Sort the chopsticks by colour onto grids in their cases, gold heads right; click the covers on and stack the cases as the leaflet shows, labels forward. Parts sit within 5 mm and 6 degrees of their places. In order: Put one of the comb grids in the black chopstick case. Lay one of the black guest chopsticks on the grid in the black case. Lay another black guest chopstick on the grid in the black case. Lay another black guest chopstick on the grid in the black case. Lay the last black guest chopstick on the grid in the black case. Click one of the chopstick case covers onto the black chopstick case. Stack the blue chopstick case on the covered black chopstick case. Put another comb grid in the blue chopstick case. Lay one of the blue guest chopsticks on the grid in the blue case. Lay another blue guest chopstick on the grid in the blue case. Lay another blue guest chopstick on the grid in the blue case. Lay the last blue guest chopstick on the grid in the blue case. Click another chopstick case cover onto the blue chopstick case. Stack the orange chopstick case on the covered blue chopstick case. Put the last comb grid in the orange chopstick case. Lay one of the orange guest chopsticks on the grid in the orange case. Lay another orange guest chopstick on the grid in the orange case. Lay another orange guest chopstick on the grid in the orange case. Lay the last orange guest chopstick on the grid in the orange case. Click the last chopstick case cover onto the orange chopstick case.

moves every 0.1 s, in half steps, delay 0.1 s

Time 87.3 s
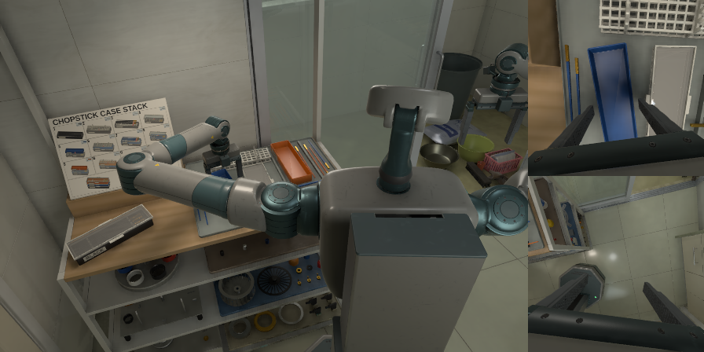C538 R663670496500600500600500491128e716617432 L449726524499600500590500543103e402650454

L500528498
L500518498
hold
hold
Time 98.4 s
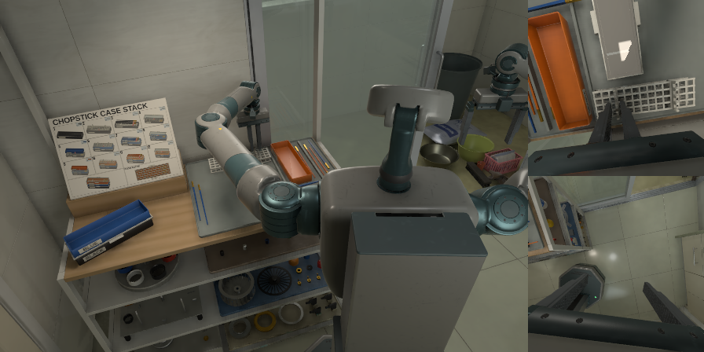C538 R663670496500600500600500491128e716617431 L476722585500600499403500477020e448649504

hold
hold
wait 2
L494498496
hold
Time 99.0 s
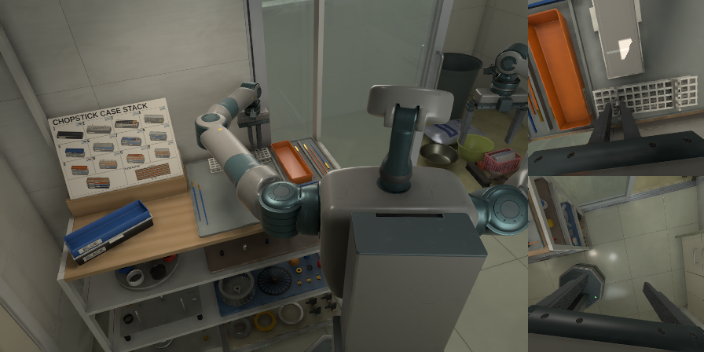C538 R663670496500600500600500491128e716617431 L476722585500600500403500477020e448649504

hold
hold
hold
L498504498
L498510498498500500500
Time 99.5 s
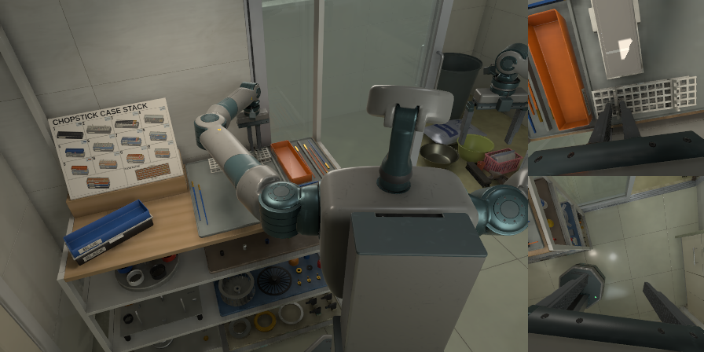C538 R663670496500600500600500491128e716617431 L476722585500600500403500477020e447649504

L498524498
L500532498
L500532496
L500524496
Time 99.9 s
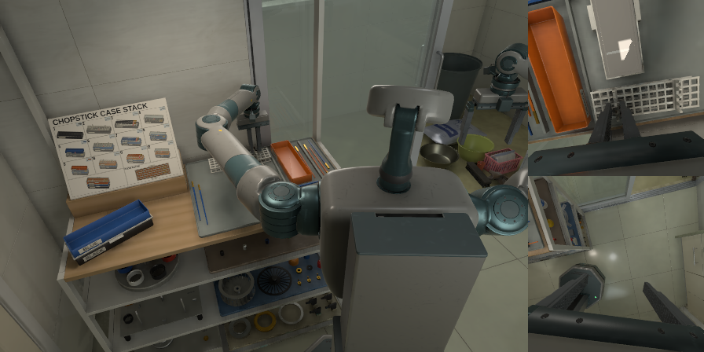C538 R663670496500600500600500491128e716617431 L476726585500600499403500477020e448652504

L500512498
hold
hold
L500498498500500500480
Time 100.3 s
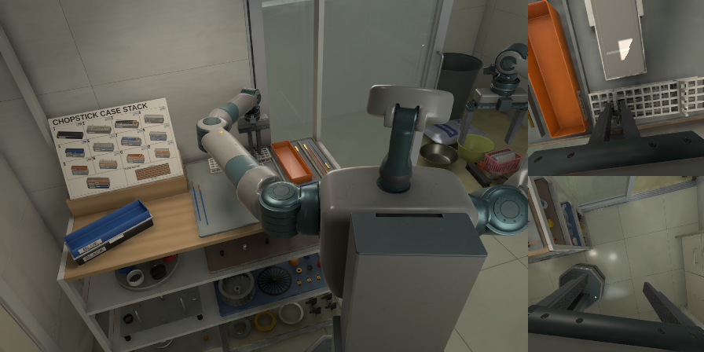C538 R663670496500600500600500491128e716617431 L476729585500600499403500477020e448653504

hold
hold
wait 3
L499490490
L498478480502498500500
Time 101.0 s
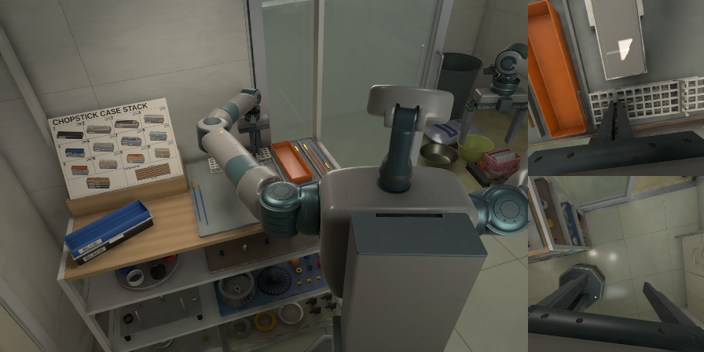C538 R663670496500600500600500491128e716617431 L476729585500600499403500477005e448653504

L498448450502496500500
L497418419502492500500
L492398381500490502500
L482396354500488502500
